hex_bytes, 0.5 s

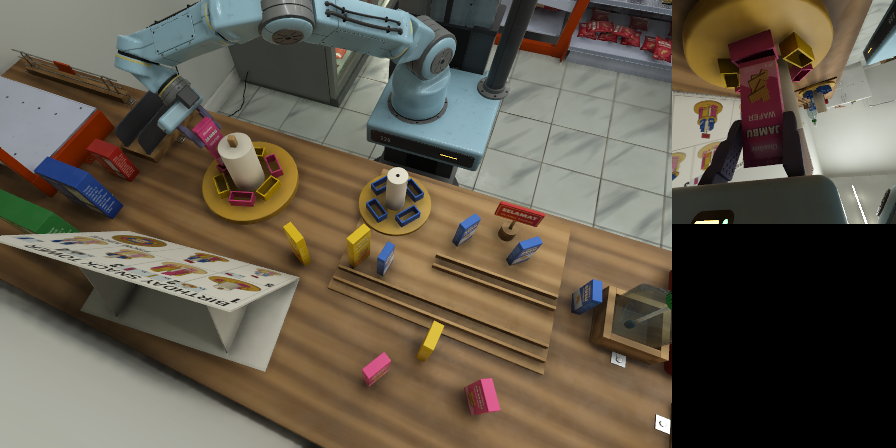R -316 627 599, 62 68 -38, 59 -8 80, 43. Base. Camera 1604, -6 87 48, 100 7 0

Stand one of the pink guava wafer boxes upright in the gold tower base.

8317EA84A800800800893800800800
